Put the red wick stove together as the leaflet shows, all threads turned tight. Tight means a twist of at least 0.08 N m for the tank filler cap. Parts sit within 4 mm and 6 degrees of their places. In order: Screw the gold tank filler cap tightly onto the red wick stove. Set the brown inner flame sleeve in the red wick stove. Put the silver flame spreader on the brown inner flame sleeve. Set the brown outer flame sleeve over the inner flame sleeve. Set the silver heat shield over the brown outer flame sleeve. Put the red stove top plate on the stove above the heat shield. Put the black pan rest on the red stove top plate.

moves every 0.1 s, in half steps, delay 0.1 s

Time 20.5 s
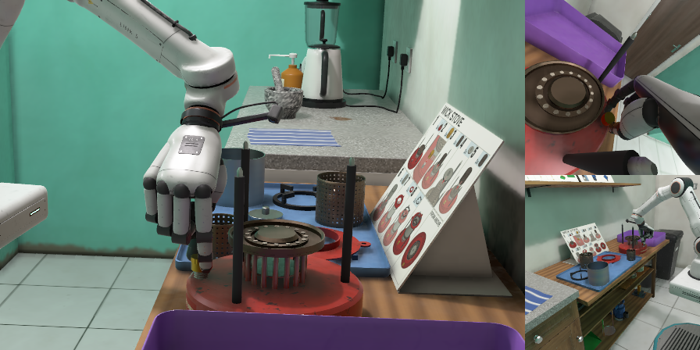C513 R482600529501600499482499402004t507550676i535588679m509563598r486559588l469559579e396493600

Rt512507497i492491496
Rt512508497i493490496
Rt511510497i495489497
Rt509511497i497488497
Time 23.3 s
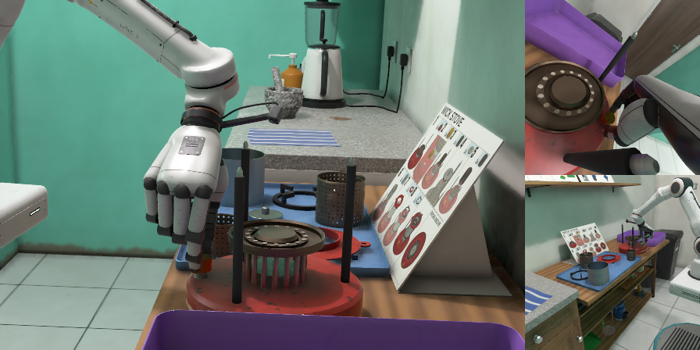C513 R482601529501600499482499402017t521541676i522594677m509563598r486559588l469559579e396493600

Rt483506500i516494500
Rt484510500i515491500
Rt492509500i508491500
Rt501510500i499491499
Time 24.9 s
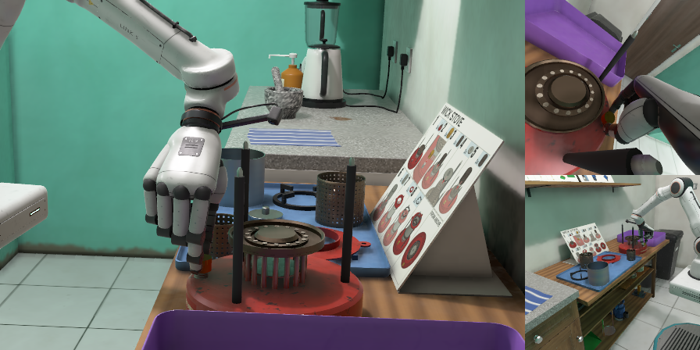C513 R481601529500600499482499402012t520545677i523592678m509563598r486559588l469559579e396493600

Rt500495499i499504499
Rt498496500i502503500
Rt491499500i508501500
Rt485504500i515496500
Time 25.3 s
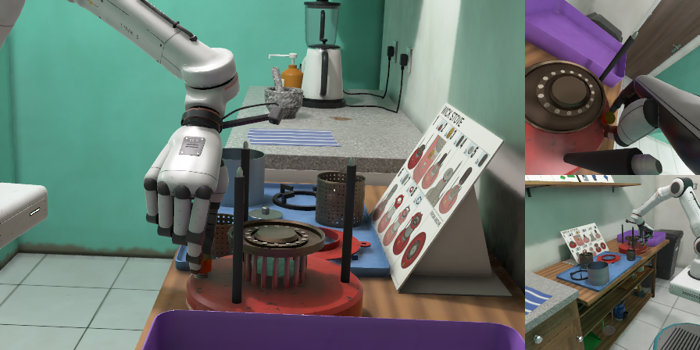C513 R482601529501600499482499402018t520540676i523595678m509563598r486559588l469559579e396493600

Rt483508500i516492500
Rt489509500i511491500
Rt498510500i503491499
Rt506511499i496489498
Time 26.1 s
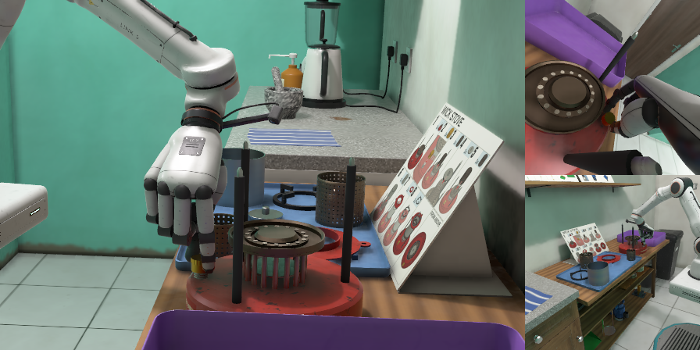C513 R482601529501600499482499402001t505552677i539585678m509563598r486559588l469559579e396493600

Rt511505498i493492496
Rt512506497i492492496
Rt513507497i492491496
Rt512508497i493490496
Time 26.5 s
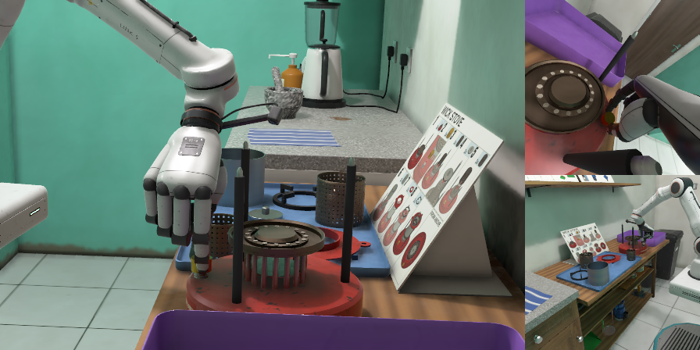C513 R482601529501600499482499402008t512547676i531590678m509563598r486559588l469559579e396493600

Rt511510497i494489497
Rt509511497i496488497
Rt503499500i497500500
Rt501496499i499503499
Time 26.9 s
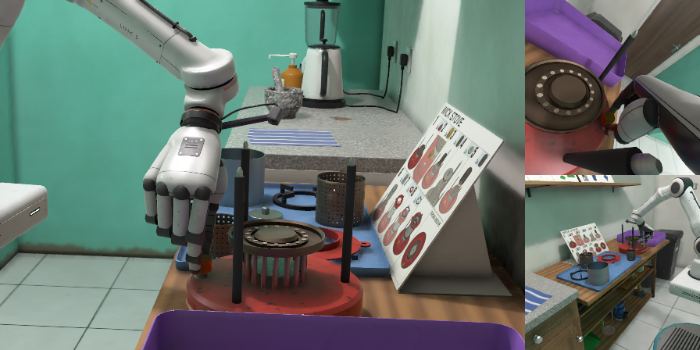C513 R481601529501600499482499402012t521545676i522592678m509563598r486559588l469559579e396493600

Rt499495499
Rt494498500i505502500
Rt487502500i513498500
Rt483507500i517493500
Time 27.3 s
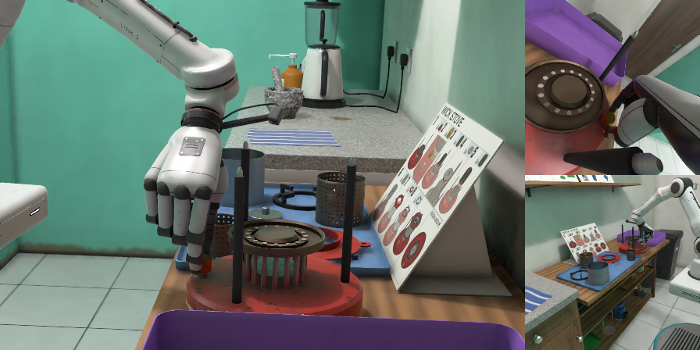C513 R482601529501600499482499402018t517540676i525595678m509563598r486559588l469559579e396493600

Rt485509500i514491500
Rt494509500i506491500
Rt503510499i498490498
Rt509512499i494488497
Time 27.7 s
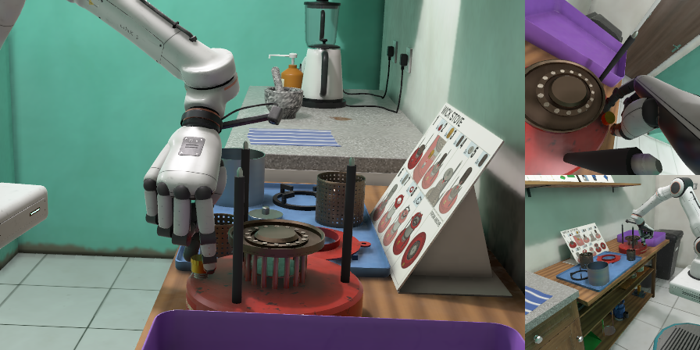C513 R482601529501600499482499402003t501551676i542586678m509563598r486559588l469559579e396493600

Rt510507500i494490498
Ri494491498
Rt509505499i494491497
Rt510505498i493491496
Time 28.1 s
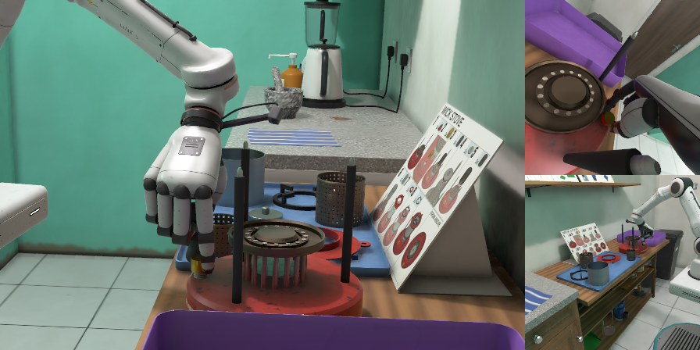C513 R482601529501600499482499402002t506552677i538586679m509563598r486559588l469559579e396493600

Rt511505498i492491496
Rt512506497i491491496
Rt513508497i492490496
Rt511509497i493489496
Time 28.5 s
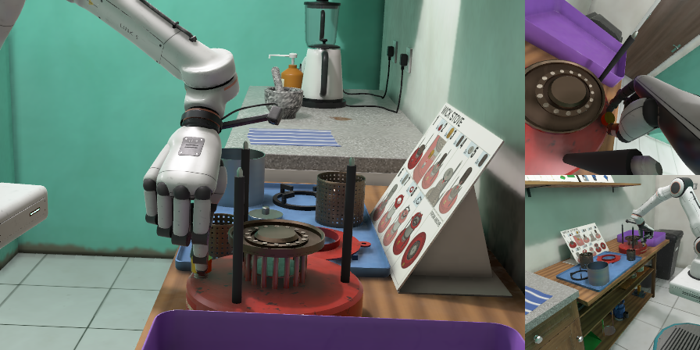C513 R481601529501600499482499402009t513546676i529590679m509563598r486559588l469559579e396493600

Rt509511497
Rt504499499i497499499
Rt502497499i499502499
Rt501495500i499504500
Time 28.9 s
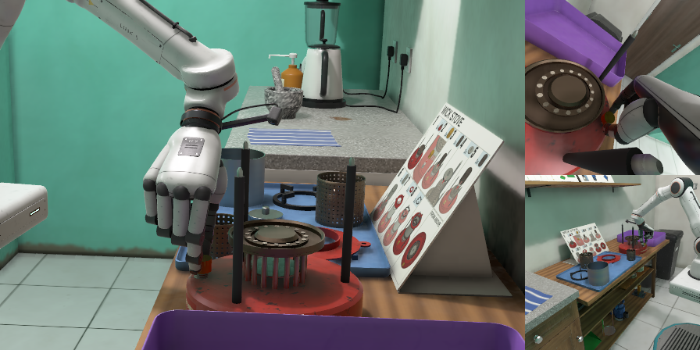C513 R481601529501600499482499402013t521544676i522592678m509563598r486559588l469559579e396493600

Rt497497500i502502500
R498500500t490500500i509499500
Rt484505500i516495500
Rt483509500i516491500
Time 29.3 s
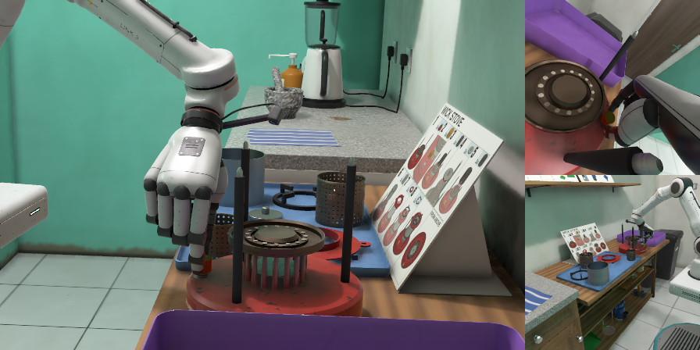C513 R482601529501600499482499402017t514541676i529594678m509563598r486559588l469559579e396493600

Rt490510500i509491500
Rt500510500i501491499
Rt507511499i495489497
Rt509510499i493488497
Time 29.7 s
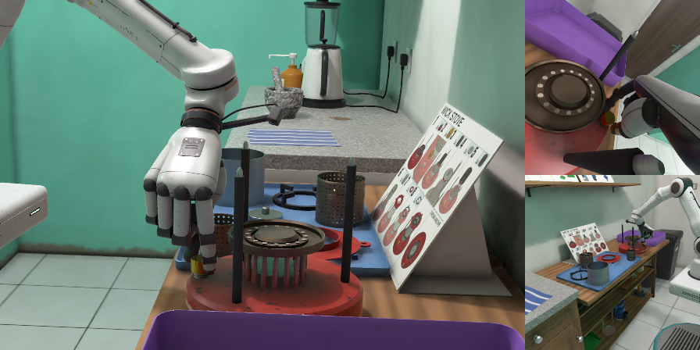C513 R482601529501600499482499402000t503553676i541585678m509563598r486559588l469559579e396493600

Rt509505499i494491497
Rt509504499
Rt510505499i494491497
Rt511505498i493492496
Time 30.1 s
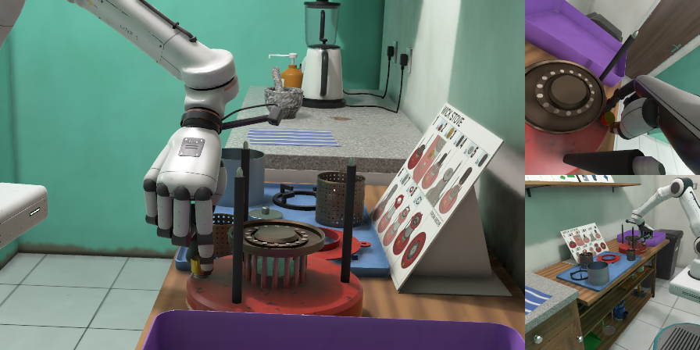C513 R482601529501600499482499402002t506551676i538586678m509563598r486559588l469559579e396493600

Rt512506498i492492496
Rt513507497i492491496
Rt512508497i492490496
Rt511510497i494489497
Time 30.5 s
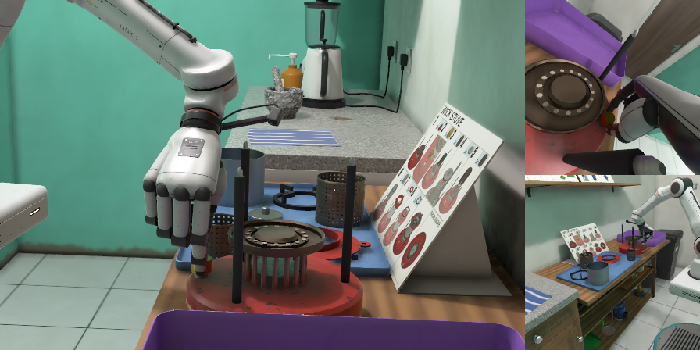C513 R481601529501600499482499402010t514546676i528591678m509563598r486559588l469559579e396493600

Rt509511497i497488497
Rt503498500i498501500
Rt501495500i499503500
Rt499495499i501503499
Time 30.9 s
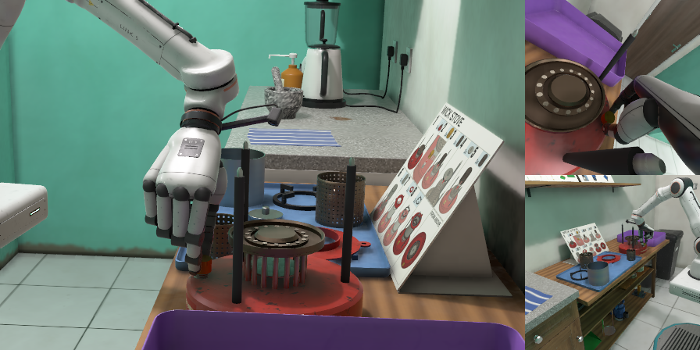C513 R481601529501600499482499402014t521543676i522593678m509563598r486559588l469559579e396493600

Rt493498499i507501499
Rt486503500i514497500
Rt482508500i516493500
Rt487510500i512491500
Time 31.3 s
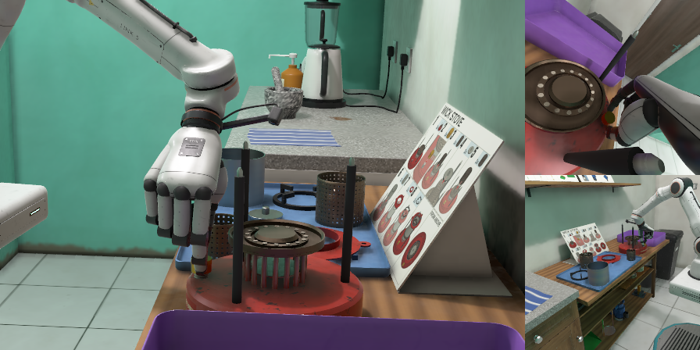C513 R482601529501600499482499402015t510542676i533593678m509563598r486559588l469559579e396493600

Rt496510499i504491499
Rt504510499i497490498
Rt509511499i494488497
Rt509506500i494490498
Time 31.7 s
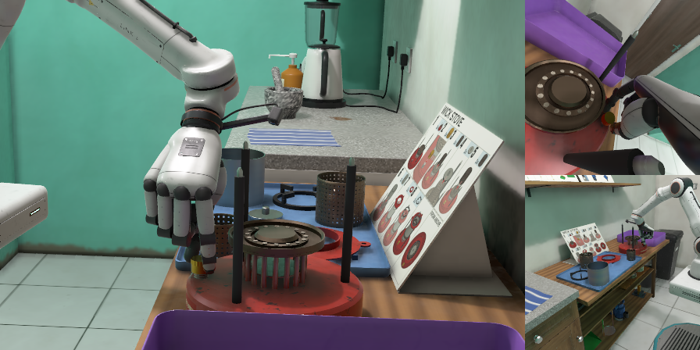C513 R482601529501600499482499402000t504553675i540585678m509563598r486559588l469559579e396493600

Rt509505500i494491498
Rt510505499i494492497
Rt510505498i493491496
Rt511505498i492491496
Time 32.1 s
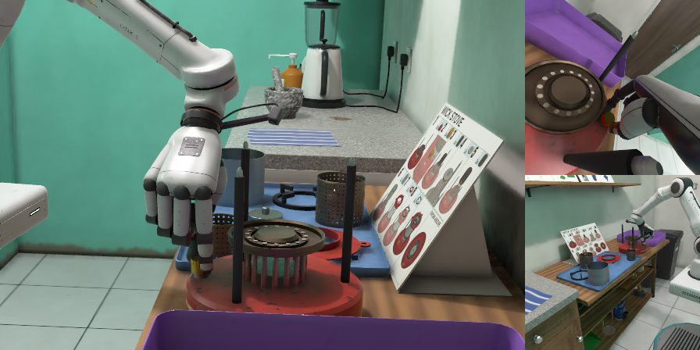C513 R482601529501600499482499402003t507551676i537587679m509563598r486559588l469559579e396493600

Rt512506497i492491496
Rt512508497i492490496
Rt512509497i494489496
Rt510511497i496489497
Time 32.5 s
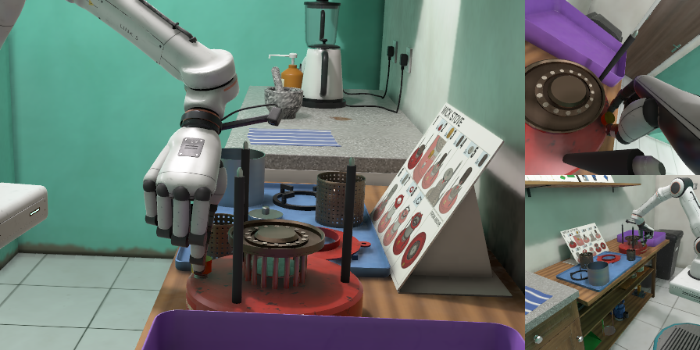C513 R481601529501600499482499402011t516545676i526591678m509563598r486559588l469559579e396493600

Rt504499500i497500500
Rt502497500i499503500
Rt501496500i500503500
Rt496497500i504502500
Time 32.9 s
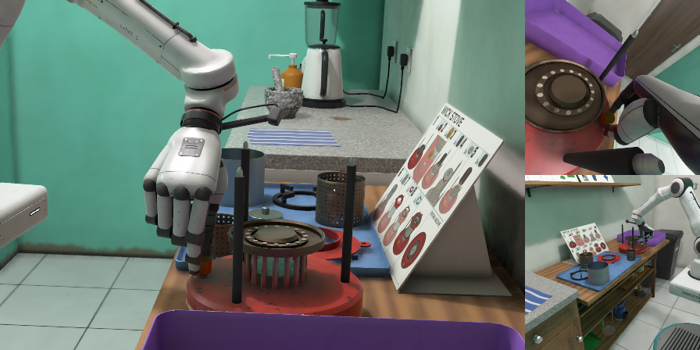C513 R482601529501600499482499402015t521542676i522594678m509563598r486559588l469559579e396493600

R498500500t488501500i511499500
Rt482506500i516494500
Rt484509499i515491499
Rt492509499i507491499
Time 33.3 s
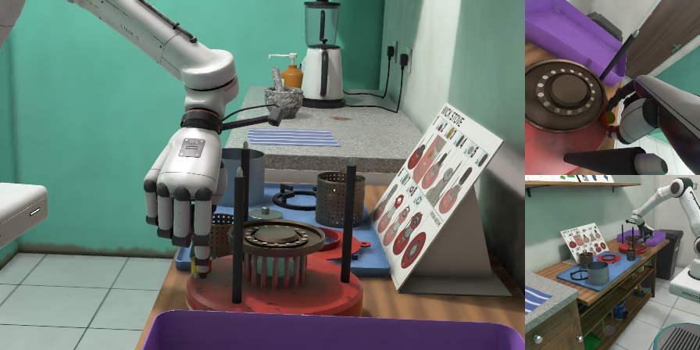C513 R482602529501600499482499402012t506544676i537591678m509563598r486559588l469559579e396493600

Rt501510499i499491498
Rt508511500i495489498
Rt509510499i494488497
Rt509505500i495491498
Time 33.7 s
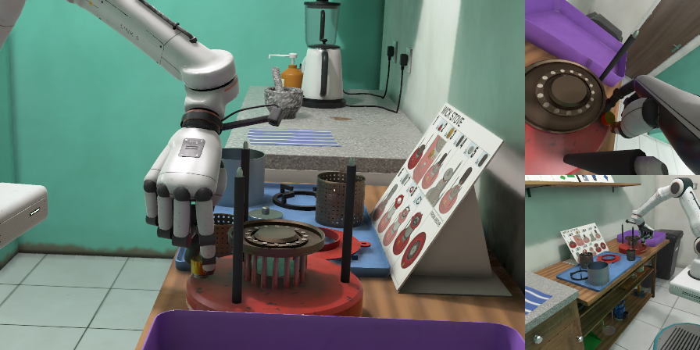C513 R482601529501600499482499402000t504554676i540585678m509563598r486559588l469559579e396493600

Rt510504499i494491497
Rt511504499i493492497
Rt511505498i492492496
Rt513506498i492491496
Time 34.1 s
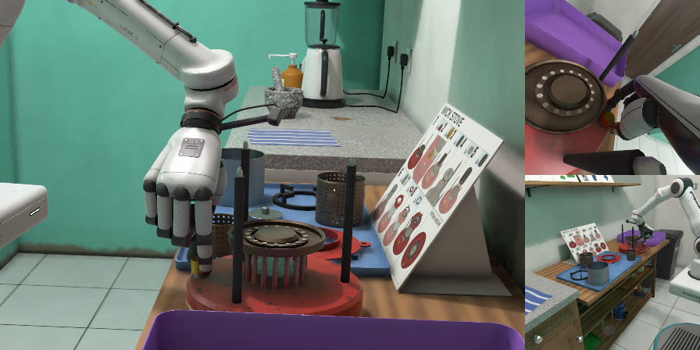C513 R482601529501600499482499402004t508550676i535588679m509563598r486559588l469559579e396493600

Rt513507497i492491496
Rt513509497i493489496
Rt510510497i494489497
Rt508511497
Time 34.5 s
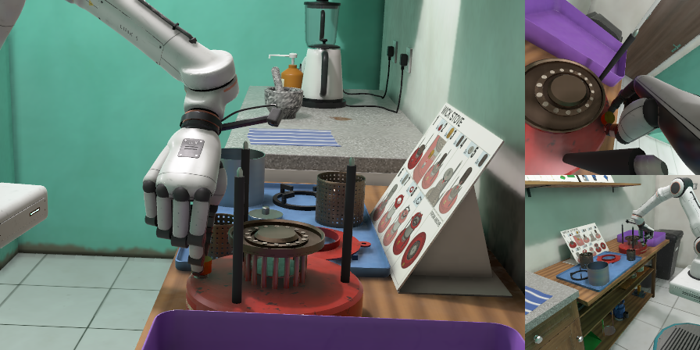C513 R481602529500600499482499402011t518545676i524591678m509563598r486559588l469559579e396493600

Rt502498500i498501500
Rt501495499i500504499
Rt498496499i502503499
Rt491499500i508501500
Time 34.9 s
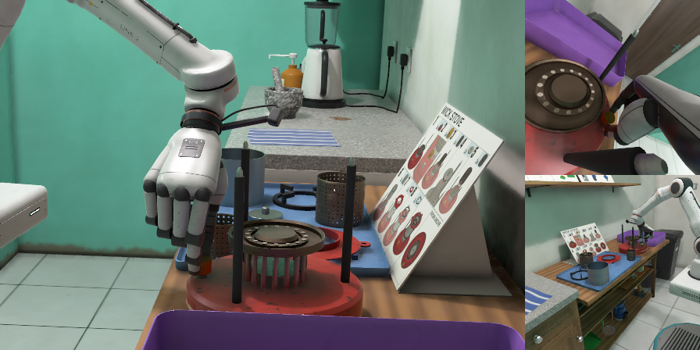C513 R482602529501600499482499402016t521542676i522594677m509563598r486559588l469559579e396493600

Rt484504500i514496500
Rt483508500i517492500
Rt489509500i511491500
Rt498509500i503491499
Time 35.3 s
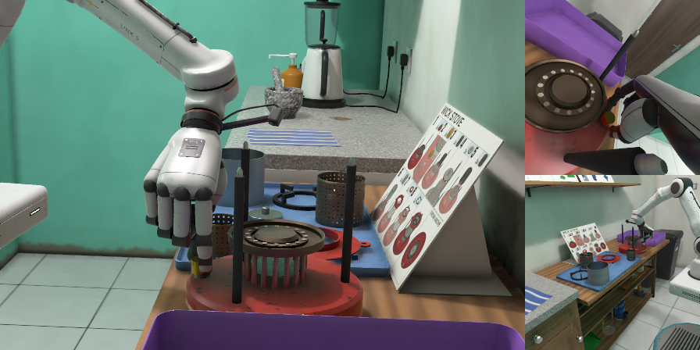C513 R482602529501600499482499402009t503546676i540589678m509563598r486559588l469559579e396493600

Rt506511499i496489498
Rt509511499i494488497
Rt509506500i494491498
Ri494491497
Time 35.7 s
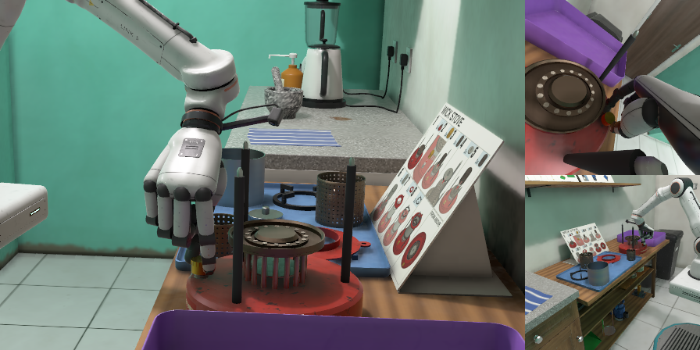C513 R482601529501600499482499402000t504554676i540584678m509563598r486559588l469559579e396493600

Rt510504499i494492497
Rt511505498i493492496
Rt512505497i492492496
Rt512507497i491491496
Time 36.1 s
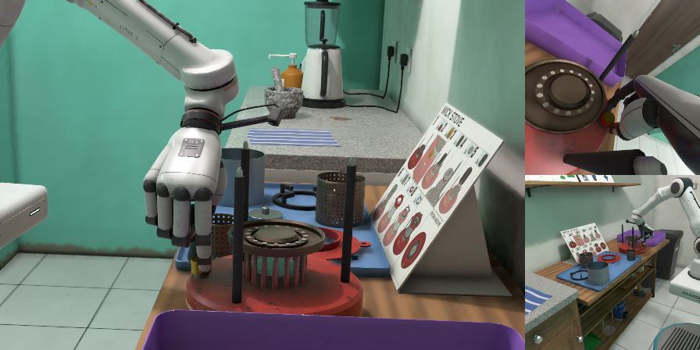C513 R482601529501600499482499402006t509549676i534589678m509563598r486559588l469559579e396493600

Rt512508497i492490497
Rt511510497i494489497
Rt510511497i497488497
Rt503499499i497500499
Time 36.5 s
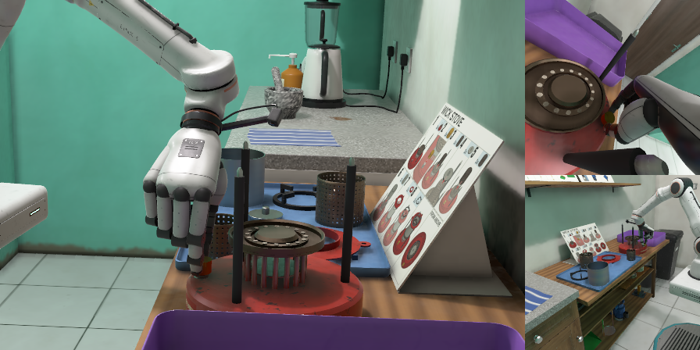C513 R481602529501600499482499402012t519545676i523591678m509563598r486559588l469559579e396493600

Rt501496499i499503499
Rt499496500i500504500
Rt495498500i506502500
R498500500t487502500i512498500
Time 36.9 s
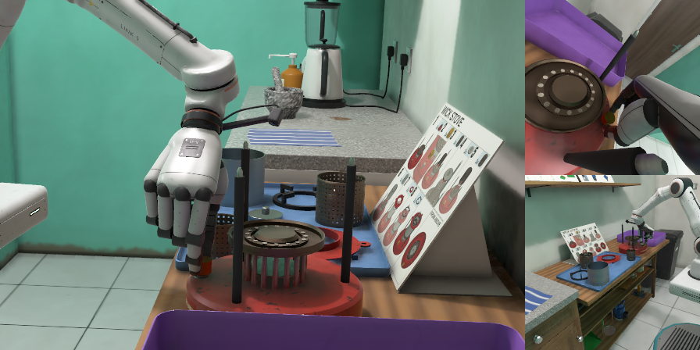C513 R482602529501600499482499402017t521541676i522595678m509563598r486559588l469559579e396493600

Rt482507500i516493500
Rt485509500i514491500
Rt494509500i506491500
Rt503510499i498490498
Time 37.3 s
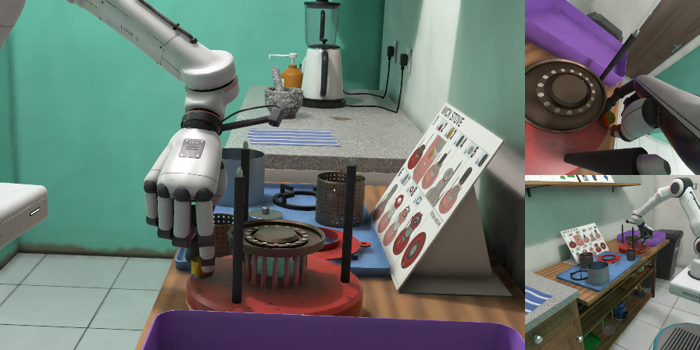C513 R482602529501600499482499402006t501548676i541587678m509563598r486559588l469559579e396493600

Rt509511499i494488497
Rt510507500i494490498
Rt509505500
Rt510505499i494492497
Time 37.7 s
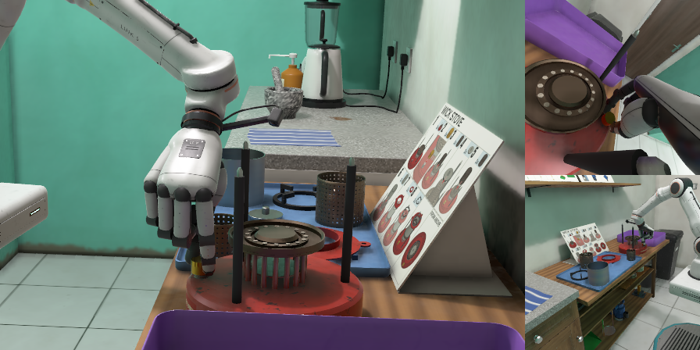C513 R482602529501600499482499402000t505553676i539585679m509563598r486559588l469559579e396493600

Rt510505498i493492496
Rt512506498i492492496
Rt512507497i492491496
Rt512508497i492490496
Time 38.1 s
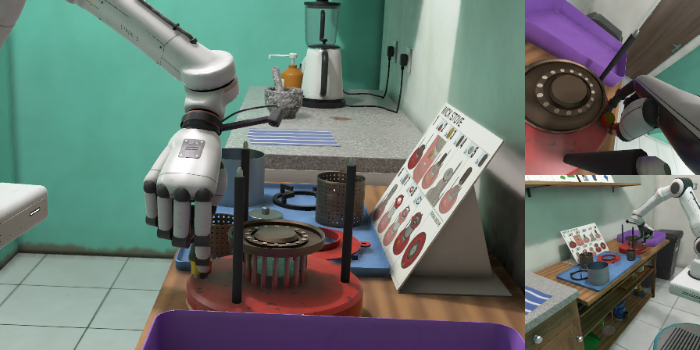C513 R482602529501600499482499402007t510548676i532589679m509563598r486559588l469559579e396493600

Rt511509497i493489496
Rt510510497i495489497
Rt505499499i497499499
Rt503497499i499502499
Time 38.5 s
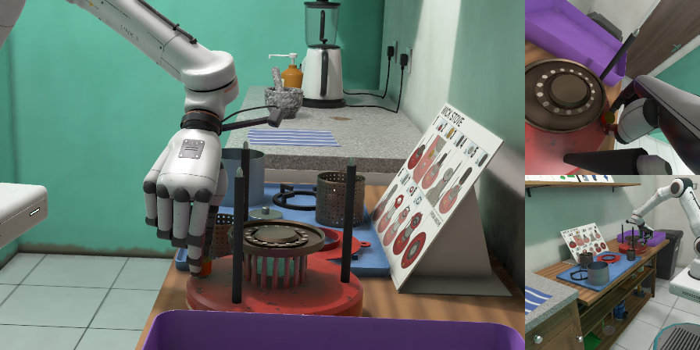C513 R481602529501600499482499402012t520545676i522592678m509563598r486559588l469559579e396493600

Rt501496500i500504500
Rt497497500i503502500
Rt490500500i510499500
Rt483505500i515495500
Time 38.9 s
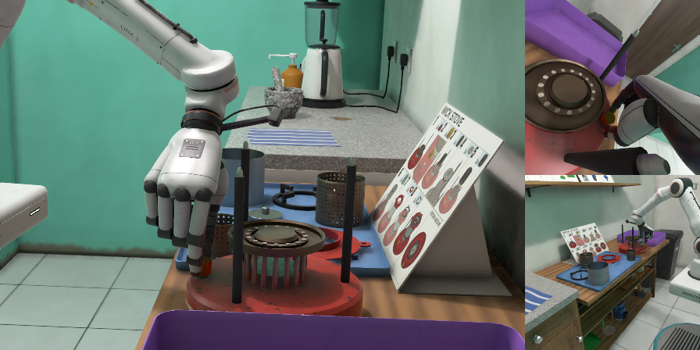C513 R482602529501600499482499402018t519540676i524595678m509563598r486559588l469559579e396493600

Rt483509500i515492500
Rt490509500i509491500
Rt500510500i501491499
Rt507511499i495489497
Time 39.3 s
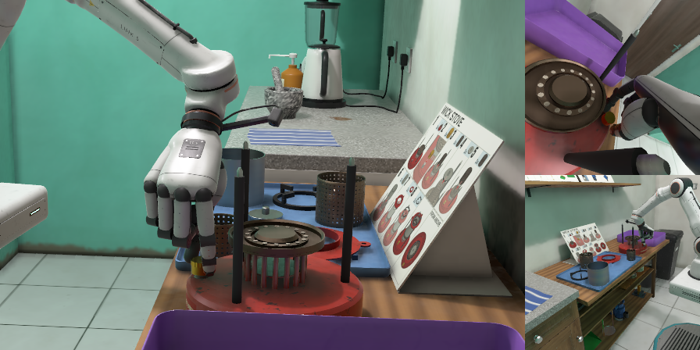C513 R482602529501600499482499402004t501549676i541586678m509563598r486559588l469559579e396493600

Rt509511499i493488497
Rt509505499i494491497
Rt510505499
Rt510505499i494492497
